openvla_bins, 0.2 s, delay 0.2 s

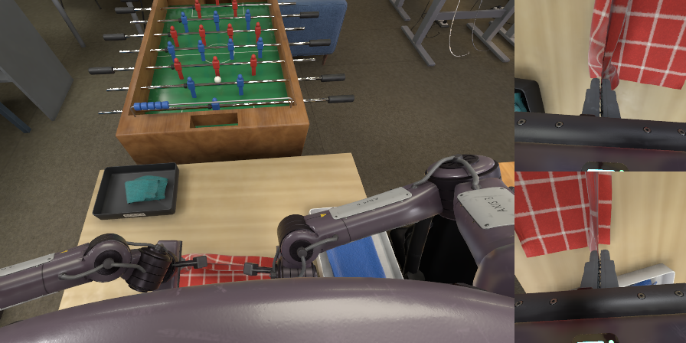R 70 259 665, -1 30 95, -2 -95 30, 2. L -209 250 672, 0 31 95, 2 95 -31, 2. Base. Camera 814, 0 -53 -85

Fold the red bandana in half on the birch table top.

128 153 129 134 128 128 0 128 153 129 134 127 129 10 128 128 128
